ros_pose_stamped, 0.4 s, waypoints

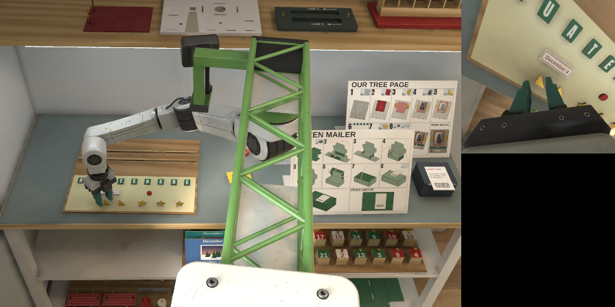R 446 541 833, 0 0 -100, 77 -63 0, 31. Base. Camera -715 33 2225, 72 5 -69, 10 -99 3
pose: {position: {x: 0.4458, y: 0.5413, z: 0.8325}, orientation: {x: 0.903, y: 0.429, z: -0.003, w: 0.001}}
gripper: {position: 0.0310}
base: {forward: 0.0000, left: 0.0000, turn_left: 0.000}

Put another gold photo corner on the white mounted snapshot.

pose: {position: {x: 0.4466, y: 0.5411, z: 0.8199}, orientation: {x: 0.903, y: 0.429, z: -0.003, w: 0.001}}
